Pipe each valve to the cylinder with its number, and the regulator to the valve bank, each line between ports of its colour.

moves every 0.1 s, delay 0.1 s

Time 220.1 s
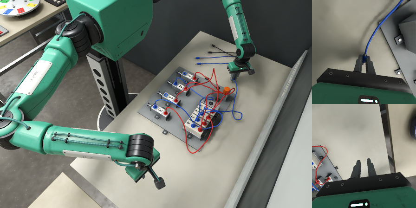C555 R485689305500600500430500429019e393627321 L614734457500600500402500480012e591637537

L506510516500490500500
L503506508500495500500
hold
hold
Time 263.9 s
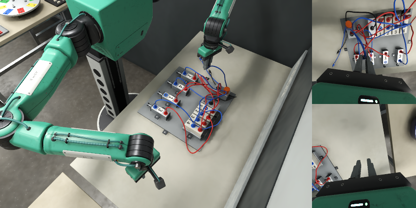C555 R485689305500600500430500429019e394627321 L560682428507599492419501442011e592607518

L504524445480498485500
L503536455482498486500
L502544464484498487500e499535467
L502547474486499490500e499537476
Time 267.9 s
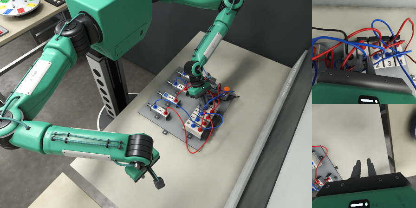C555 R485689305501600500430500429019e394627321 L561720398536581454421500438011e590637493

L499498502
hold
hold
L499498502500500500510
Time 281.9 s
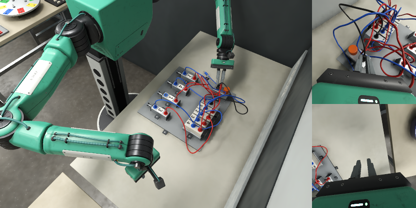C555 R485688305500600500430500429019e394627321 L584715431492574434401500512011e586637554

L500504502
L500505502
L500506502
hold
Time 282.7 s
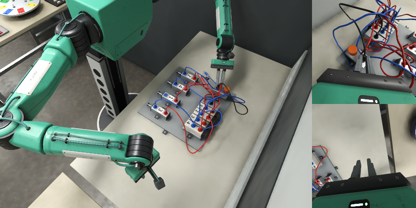C555 R485689305500600500430500429019e394627321 L584715431492574434401500512011e586637554

hold
L499499501
L499501501
L499502501
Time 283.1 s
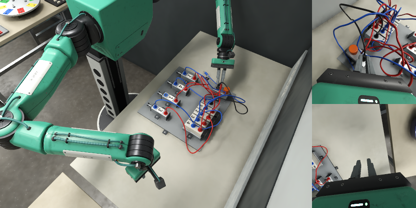C555 R485688305500600500430500429019e394627321 L584714432492575434401500512011e586636554

L500502501
L500502501
L500503501
hold
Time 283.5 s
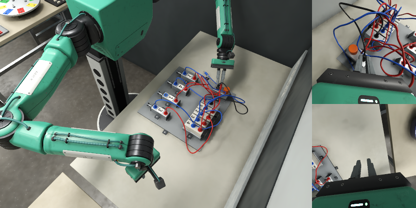C555 R485688305500600500430500429019e394627321 L584715432492575434401500512011e586637554

hold
hold
hold
L500504502
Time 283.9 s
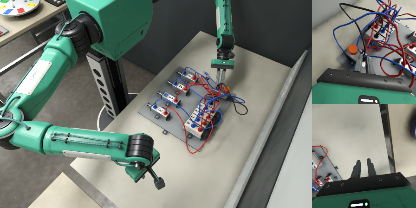C555 R485689305500600500430500429019e394627321 L584715432492575434401500513011e586637554

L500506502
hold
hold
hold
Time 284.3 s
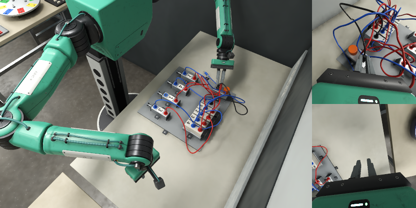C555 R485689305500600500430500429019e394627321 L584715431492574433401500513011e586637554

L500501503e502496496
L500497503
L500496503
hold
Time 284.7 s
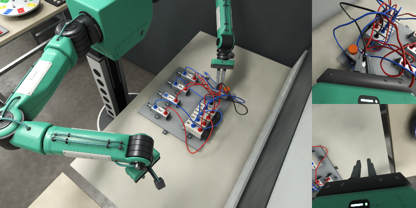C555 R485689305500600500430500429019e394627321 L584715432492575434401500512011e586636554

hold
L498500501
L499502501
L499503501
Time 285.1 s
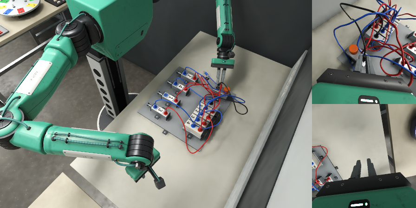C555 R485688305500600500430500429019e394627321 L584714432492575434401500512011e586636554

L499503501
L499503501
hold
hold
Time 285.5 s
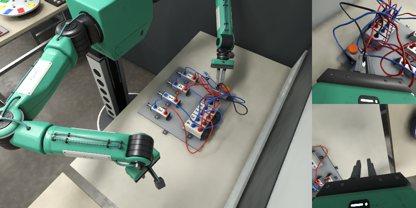C555 R485688305500600500430500429019e394627321 L584715432492575434401500512011e586636554

hold
hold
hold
L500504502
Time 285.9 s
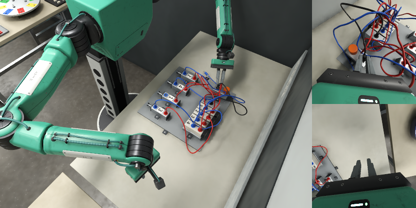C555 R485689305500600500430500429019e394627321 L584715432492575434401500512011e586636554

L500505502
hold
hold
L500501503
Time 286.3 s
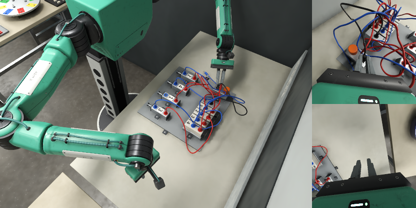C555 R485689305500600500430500429019e394627321 L584715432492574433401500512011e586636554

L500497502
L500496500
L499496497
L499499498
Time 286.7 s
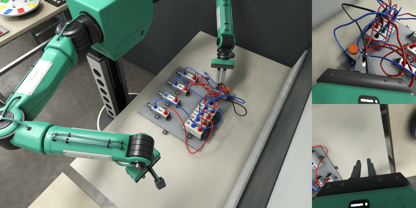C555 R486689305500600500430500429019e394627321 L584715432492575434401500512011e586636554

hold
L500502501
L500503501
L499503501
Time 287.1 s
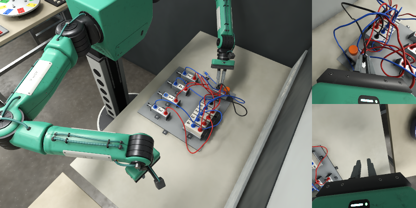C555 R485689305500600500430500429019e394627321 L584715431492575434401500512011e587636553

L499502501
hold
hold
L499504502
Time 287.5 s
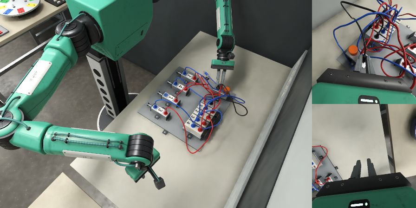C555 R485689305500600500430500429019e394627321 L584715431492575434401500512011e587637553

L499505502
hold
L500505503
hold
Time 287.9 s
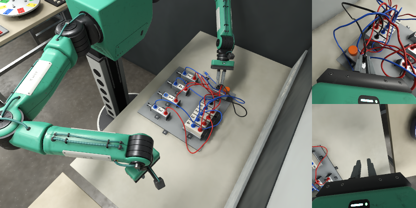C555 R485689305500600500430500429019e394627321 L584716431492574433401500512011e587637553

hold
L500508503
L500511504
L500514505
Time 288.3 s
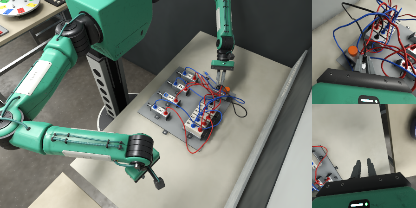C555 R485689305500600500430501429019e394627321 L584716430492574433401500513011e587637553

L501517506
L501519506506499500500
L501510501505500500500
L499504501502500500500
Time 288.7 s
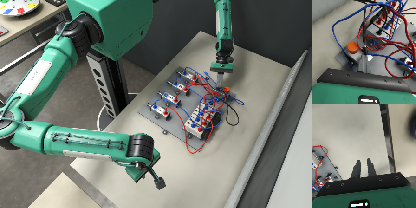C555 R486689305500600500430500428019e394627321 L584721431492576436401500512000e587639551

L498499501
hold
hold
hold
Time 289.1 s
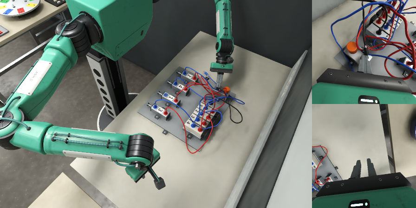C555 R485689305500600500430500429019e394627321 L584721431492577437401499512000e587639551

hold
hold
hold
hold
